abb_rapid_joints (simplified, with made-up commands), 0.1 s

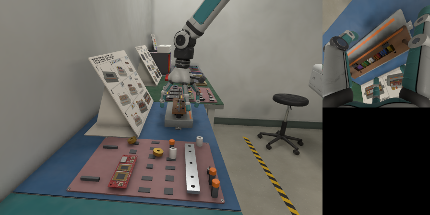R joints 8 40 101 3 37 -28, 613 -68 63, 5 2 -100, 95 31 6, 140, tips 0 -75 147, 113 -37 129, 46 64 147, -46 64 147, -112 -37 129. Torso joints 694. Camera 358 720 322, 37 -87 -32, -92 -40 2
MoveAbsJ [7.9,39.9,100.6,2.8,36.6,-28.0], v10, fine, tool0;
g_MoveTo 139.8;
Set_thumb [0.0,-75.5,146.9];
Set_index [112.8,-36.8,129.2];
Set_middle [46.3,64.3,146.9];
Set_ring [-46.4,63.9,147.2];
Set_little [-112.5,-37.1,129.2];
Set_torso [693.9];

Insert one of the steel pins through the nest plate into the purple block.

MoveAbsJ [7.2,39.2,101.2,2.6,36.7,-26.9], v50, fine, tool0;
g_MoveTo 125.5;
Set_thumb [0.0,-71.3,146.9];
Set_index [113.0,-36.9,129.0];
Set_middle [40.4,55.9,146.9];
Set_ring [-40.4,56.0,147.2];
Set_little [-112.5,-37.1,129.1];
